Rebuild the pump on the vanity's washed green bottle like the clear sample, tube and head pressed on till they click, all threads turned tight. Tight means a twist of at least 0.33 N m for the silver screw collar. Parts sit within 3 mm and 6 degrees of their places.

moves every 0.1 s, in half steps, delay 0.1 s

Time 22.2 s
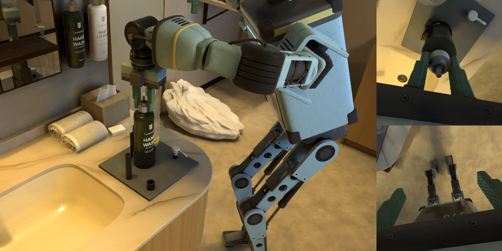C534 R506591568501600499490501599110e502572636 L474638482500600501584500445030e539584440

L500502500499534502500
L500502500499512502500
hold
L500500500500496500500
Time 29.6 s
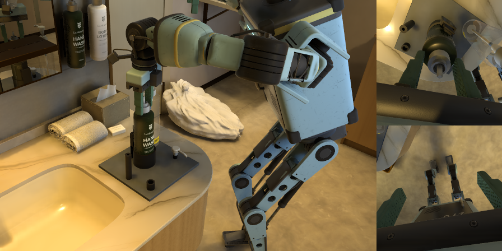C534 R506592568501600499490501599110e502572636 L474639483499600501519499598044e541579441

L500500500502390501500
L500500500502390501500e502488504
L500500500500388500500
L500500500500388500500
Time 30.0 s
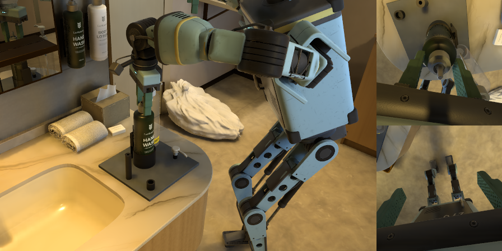C534 R506591568501600499490501599110e502572636 L474639483498600500440499580044e541575443

L500500500500388500500
L500498500502388501500e498488509
L500500500502392501500
L500500500500412500500
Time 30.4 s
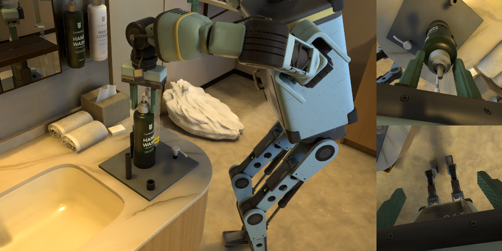C534 R505592568501600499490501599110e502572636 L474639483499600500400499508044e541572444

L500498500500438500500
L500500500500466500500
hold
hold
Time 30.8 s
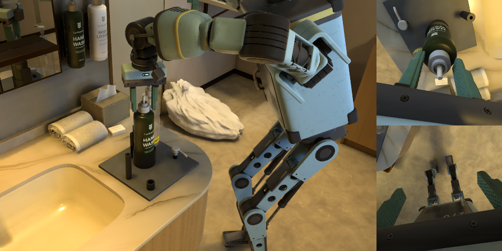C534 R505591568501600499490501599110e502572636 L474639482499600499405499469044e541570446

L500500500500500500460
L500500500500500500460
L500500500500500500460
hold
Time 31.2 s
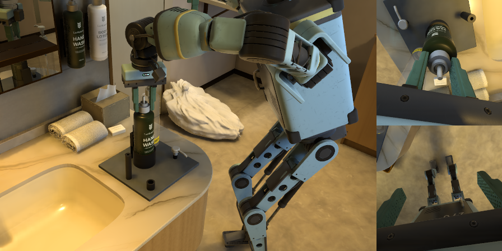C534 R505592568501600499490501599110e502572636 L474639482499600499405499469031e541570446

L500500500500504500500
L500500500500522500500
L500500500500548500500
L500500500500576500500
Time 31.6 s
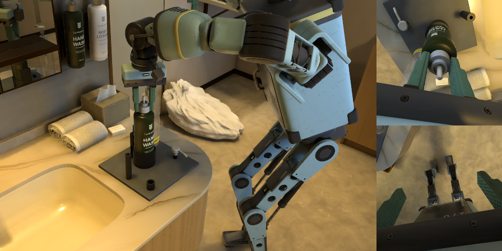C534 R505592568501600499490501599110e502572636 L474639482499600500402499480030e541571445

L500500500500598500500e500520487
L500500500500606500500
L500500500500608500500
L500500500500610500500
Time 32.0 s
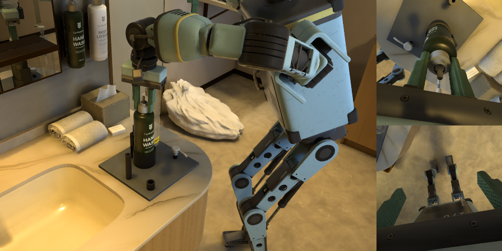C534 R505591568501600499490501599110e502572636 L474639482499600500409499541030e541574443

L500500500500610500500e496520492
L500500500500610500500
L500502500500610500500
L500502500498608499500
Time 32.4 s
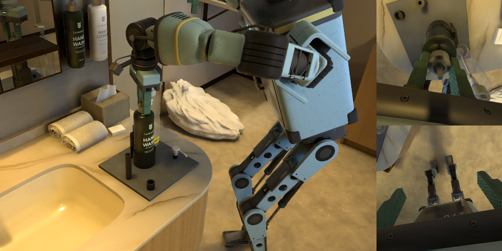C534 R505592568501600499490501599110e502572636 L474639482498600501478498598030e541578441

L500500500498608499500e495516496
L500500500500610500500
L500500500500610500500
L500500500499610502500
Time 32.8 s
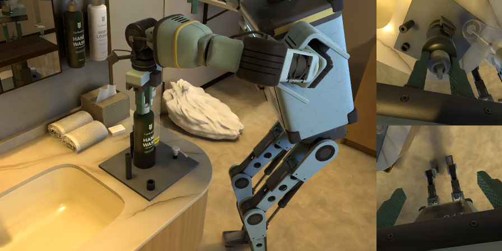C534 R505592568501600499490501599110e502572636 L474639482499600502556499583030e540581440

L500500500499610502500e495516496
L500500500497608500500
L500500500500608500500
L500502500499610502500
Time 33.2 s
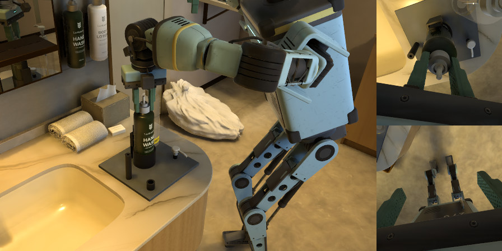C534 R506591568501600499490501599110e502572636 L474639483500600502597500525030e540583440

L500500500499608502500e497514497
L500500500499594502500
L500500500499576502500
L500500500499560502500
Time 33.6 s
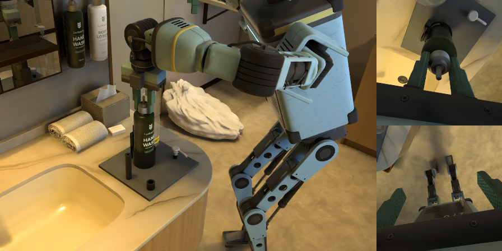C534 R505592568501600499490501599110e502572636 L474640483500600502584501445030e539585439

L500500500500548500500
L500500500500536500500
L500500500499526502500
L502500501499516502500
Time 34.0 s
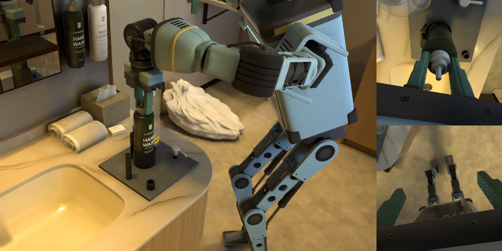C534 R505592568501600499490501599110e502572636 L474640482501600501563501422030e539586440

hold
hold
L502500501500504500514
hold
